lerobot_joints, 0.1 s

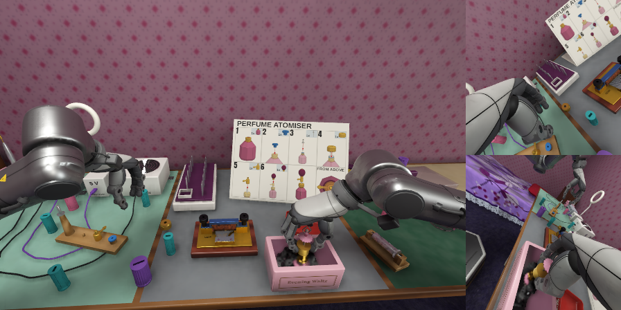R joints 51 75 -39 137 96 -62 -4, 486 -188 889, 0 0 -100, 26 96 0, 23, tips 15 31 133, 26 70 135, 6 70 135, -11 46 60. L joints 55 64 -31 134 64 -96 60, 578 230 974, -1 1 -100, -99 17 1, 33, tips 15 -26 134, 25 -76 135, 7 -75 135, -11 -43 72. Torso joints 570. Base. Camera 146 -5 1300, 89 -4 -44, -5 -100 0
{"right_j1.pos": 50.5, "right_j2.pos": 75.4, "right_j3.pos": -38.8, "right_j4.pos": 136.8, "right_j5.pos": 96.4, "right_j6.pos": -61.8, "right_j7.pos": -4.4, "right_grip.pos": 22, "right_thumb_x.pos": 15.4, "right_thumb_y.pos": 31.0, "right_thumb_z.pos": 133.4, "right_index_x.pos": 25.7, "right_index_y.pos": 70.4, "right_index_z.pos": 134.8, "right_middle_x.pos": 6.4, "right_middle_y.pos": 69.6, "right_middle_z.pos": 134.7, "right_ring_x.pos": -10.8, "right_ring_y.pos": 46.3, "right_ring_z.pos": 60.2, "left_j1.pos": 55.2, "left_j2.pos": 63.7, "left_j3.pos": -30.7, "left_j4.pos": 133.6, "left_j5.pos": 64.3, "left_j6.pos": -95.9, "left_j7.pos": 59.8, "left_grip.pos": 32, "left_thumb_x.pos": 14.6, "left_thumb_y.pos": -26.0, "left_thumb_z.pos": 133.8, "left_index_x.pos": 25.5, "left_index_y.pos": -75.5, "left_index_z.pos": 135.5, "left_middle_x.pos": 6.6, "left_middle_y.pos": -75.2, "left_middle_z.pos": 135.1, "left_ring_x.pos": -10.8, "left_ring_y.pos": -43.2, "left_ring_z.pos": 71.6, "t1.pos": 570.4, "forward.pos": 0.0, "left.pos": 0.0, "turn_left.pos": 0.0}

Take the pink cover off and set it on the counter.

{"right_j1.pos": 50.7, "right_j2.pos": 75.4, "right_j3.pos": -38.8, "right_j4.pos": 136.8, "right_j5.pos": 96.5, "right_j6.pos": -61.9, "right_j7.pos": -4.4, "right_grip.pos": 22, "right_thumb_x.pos": 15.8, "right_thumb_y.pos": 32.1, "right_thumb_z.pos": 133.2, "right_index_x.pos": 25.2, "right_index_y.pos": 71.3, "right_index_z.pos": 134.7, "right_middle_x.pos": 6.5, "right_middle_y.pos": 70.5, "right_middle_z.pos": 134.7, "right_ring_x.pos": -10.8, "right_ring_y.pos": 46.1, "right_ring_z.pos": 60.5, "left_j1.pos": 54.1, "left_j2.pos": 62.9, "left_j3.pos": -28.8, "left_j4.pos": 130.7, "left_j5.pos": 71.3, "left_j6.pos": -87.3, "left_j7.pos": 41.4, "left_grip.pos": 32, "left_thumb_x.pos": 14.4, "left_thumb_y.pos": -25.9, "left_thumb_z.pos": 133.8, "left_index_x.pos": 25.5, "left_index_y.pos": -75.7, "left_index_z.pos": 135.5, "left_middle_x.pos": 6.9, "left_middle_y.pos": -74.7, "left_middle_z.pos": 135.1, "left_ring_x.pos": -10.1, "left_ring_y.pos": -43.3, "left_ring_z.pos": 71.7, "t1.pos": 570.3, "forward.pos": 0.0, "left.pos": -0.2, "turn_left.pos": 0.0}
